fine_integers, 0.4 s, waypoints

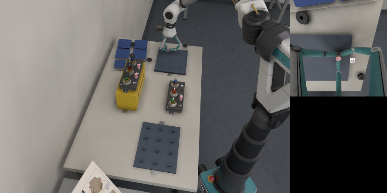R 118 -754 1, 0 0 -100, -87 -50 0, 10, tips 0 -10 167, 10 6 167, -11 6 167. Base. Camera 743 461 1063, -25 -63 -74, -94 35 2
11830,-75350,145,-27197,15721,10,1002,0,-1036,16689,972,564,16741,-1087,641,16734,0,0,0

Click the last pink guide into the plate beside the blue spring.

12678,-71186,4235,-28057,14110,-1,0,0,-725,16546,435,270,16481,-533,350,16482,-24,-60,8
